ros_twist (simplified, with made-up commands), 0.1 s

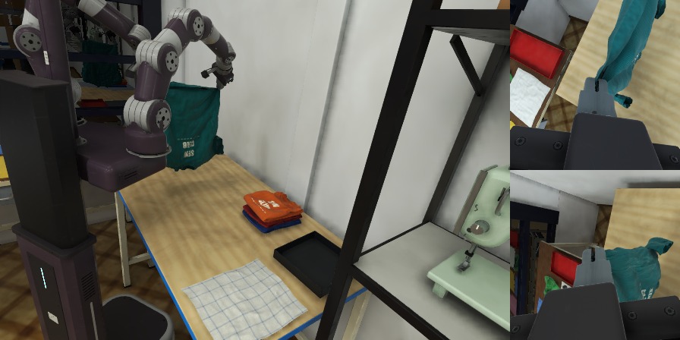R 630 -84 482, 58 42 -69, -7 -83 -56, 3. L 366 45 487, 60 19 -78, -20 -90 -38, 3. Base. Camera -585 -813 711, 84 35 -41, 43 -90 11

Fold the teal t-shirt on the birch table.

right_twist: {linear: {x: 0.000, y: 0.000, z: 0.000}, angular: {x: 0.00, y: 0.00, z: 0.00}}
right_gripper: {position: 0.001}
left_twist: {linear: {x: 0.000, y: 0.000, z: 0.000}, angular: {x: 0.00, y: 0.00, z: 0.00}}
left_gripper: {position: 0.001}
cmd_vel: {linear: {x: 0.000, y: 0.000}, angular: {z: 0.00}}
